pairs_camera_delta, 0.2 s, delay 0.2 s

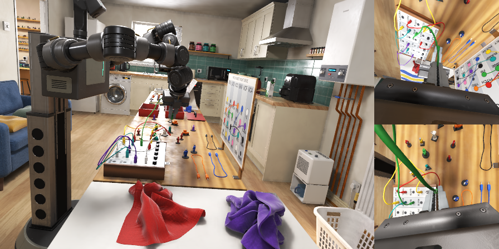R -67 -41 1143, -21 72 66, 96 3 27, 9. L -72 -176 1160, 1 98 -19, 96 4 27, 2. Base. Camera 1215, 10 -97 -23

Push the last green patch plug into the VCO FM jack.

R: grip=-9 | L: position x=+0 y=+0 z=+0 grip=+24 | base forward=+0 left=+0 turn_left=+0.0
